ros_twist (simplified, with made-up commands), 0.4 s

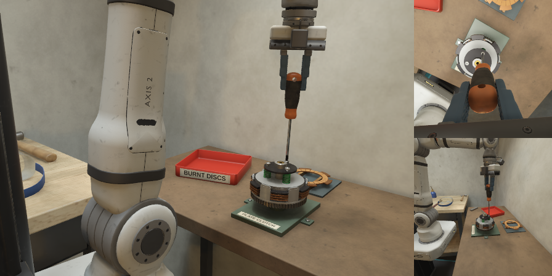R 476 33 297, 0 0 -100, 69 -72 0, 31. Camera -158 -445 384, 61 75 -26, 78 -63 2

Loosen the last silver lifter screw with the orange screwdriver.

twist: {linear: {x: 0.005, y: -0.001, z: 0.000}, angular: {x: 0.00, y: -0.02, z: 2.22}}
gripper: {position: 0.000}
